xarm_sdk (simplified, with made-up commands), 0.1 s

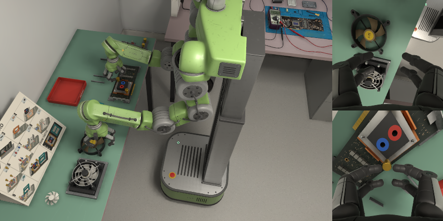R 534 -163 41, 6 -5 -100, 63 77 0, 21, tips 18 -18 131, 18 18 131, -18 16 130, -18 -17 130. L 458 298 115, 0 0 -100, -97 -24 0, 61, tips 18 38 141, 18 -38 140, -18 -39 140, -18 39 140. Base. Camera 43 892 1295, 11 -57 -82, -98 -18 0
right.set_servo_cartesian([533.8, -163.4, 40.5, 179.8, 4.5, 140.6])
right.set_gripper_position(138)
right.move_thumb(18.4, -18.5, 130.6)
right.move_index(18.4, 18.0, 130.6)
right.move_middle(-18.4, 16.4, 130.2)
right.move_ring(-18.4, -16.8, 130.0)
left.set_servo_cartesian([457.7, 298.0, 114.6, 180.0, -0.1, -76.1])
left.set_gripper_position(410)
left.move_thumb(18.4, 38.5, 140.5)
left.move_index(18.4, -38.4, 140.1)
left.move_middle(-18.4, -38.8, 139.9)
left.move_ring(-18.4, 38.7, 140.0)
base.move(0.0, 0.0, 0.0)

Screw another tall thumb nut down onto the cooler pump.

right.set_servo_cartesian([536.9, -155.2, 40.7, 179.7, 4.6, 168.1])
right.set_gripper_position(130)
right.move_thumb(18.4, -18.0, 130.6)
right.move_index(18.4, 17.2, 130.2)
right.move_middle(-18.4, 17.0, 130.1)
right.move_ring(-18.4, -17.3, 129.9)
left.set_gripper_position(413)
left.move_thumb(18.4, 38.6, 140.5)
left.move_index(18.4, -38.4, 140.2)
left.move_middle(-18.4, -38.7, 139.7)
left.move_ring(-18.4, 39.0, 140.1)
base.move(-0.1, 0.0, 0.0)
